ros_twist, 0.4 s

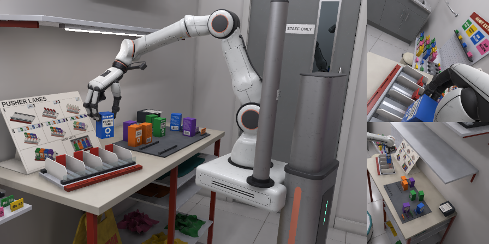R 588 272 218, 2 -2 -100, 15 99 -1, 53, tips 21 29 177, 34 103 178, 9 103 178, -14 60 80, -31 60 72. Base. Camera -509 1142 513, 61 -76 -22, -78 -63 5

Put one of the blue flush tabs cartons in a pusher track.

twist: {linear: {x: -0.050, y: 0.094, z: -0.085}, angular: {x: -0.01, y: 0.01, z: 0.23}}
gripper: {position: 0.039}
thumb: {thumb_x: 0.000, thumb_y: 0.000, thumb_z: 0.000}
index: {index_x: 0.000, index_y: 0.000, index_z: 0.000}
middle: {middle_x: 0.000, middle_y: 0.000, middle_z: 0.000}
ring: {ring_x: 0.000, ring_y: 0.000, ring_z: 0.000}
little: {little_x: 0.000, little_y: 0.000, little_z: 0.000}
cmd_vel: {linear: {x: 0.000, y: 0.000}, angular: {z: 0.000}}
